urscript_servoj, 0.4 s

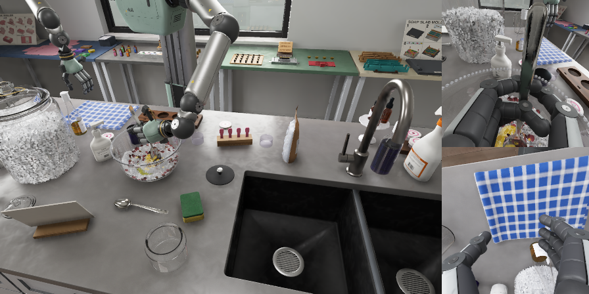R joints 100 51 -119 127 -69 -8 60, 399 -242 1057, 0 0 -100, -22 98 0, 78, tips 0 -50 145, 23 46 147, 0 46 147, -23 47 147. L joints 73 55 -114 65 -9 70 136, 561 273 1054, 0 -93 -35, -100 -1 1, 0, tips 0 29 143, 23 23 117, 0 24 83, -23 25 112. Torso joints 930. Base. Camera 1113 936 1597, -69 -38 -62, -47 88 -3
servoj([1.7431, 0.8985, -2.0745, 2.2132, -1.2065, -0.1336, 1.0395]) # right
rq_move(97) # right
set_thumb([0.000, -0.050, 0.145]) # right
set_index([0.023, 0.046, 0.147]) # right
set_middle([0.000, 0.046, 0.147]) # right
set_ring([-0.023, 0.047, 0.147]) # right
servoj([1.2703, 0.9578, -1.9880, 1.1315, -0.1551, 1.2133, 2.3712]) # left
rq_move(255) # left
set_thumb([0.000, 0.029, 0.143]) # left
set_index([0.023, 0.023, 0.117]) # left
set_middle([0.000, 0.024, 0.083]) # left
set_ring([-0.023, 0.025, 0.112]) # left
set_torso([0.930])
set_base([0.000, 0.000, 0.0000])

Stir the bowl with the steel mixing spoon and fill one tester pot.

servoj([1.7434, 0.9001, -2.0746, 2.2163, -1.2068, -0.1349, 1.0408]) # right
rq_move(96) # right
set_thumb([0.000, -0.049, 0.145]) # right
set_middle([0.000, 0.047, 0.147]) # right
set_ring([-0.023, 0.046, 0.147]) # right
servoj([1.2365, 0.9388, -1.9447, 1.1054, -0.1430, 1.2341, 2.3858]) # left
set_thumb([0.000, 0.028, 0.143]) # left
set_index([0.023, 0.028, 0.108]) # left
set_middle([0.000, 0.020, 0.097]) # left
set_ring([-0.023, 0.029, 0.104]) # left
set_base([0.000, 0.000, -0.0002])
